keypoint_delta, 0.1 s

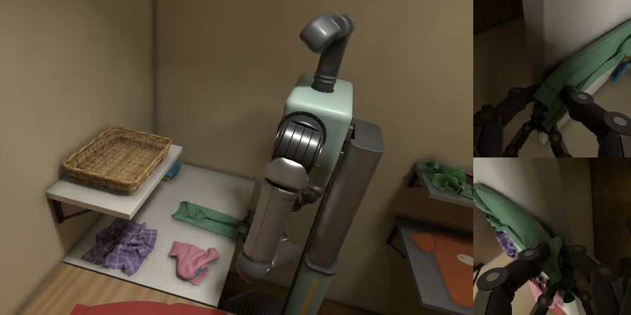R 178 1016 1064, -82 57 -4, 55 78 -30, 0, tips 0 -10 146, 23 77 145, 0 8 148, -23 78 145. L 148 1015 978, -51 62 60, -68 -72 17, 15, tips 0 16 145, 23 -102 130, 0 -16 147, -23 -103 129. Base. Camera 1833, 7 53 84, 99 -13 0

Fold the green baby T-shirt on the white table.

Rt500531481i500500500m500455466r500500500 L502499500507508499494493502t500494500i500500500m500505500r500500500 B500500500
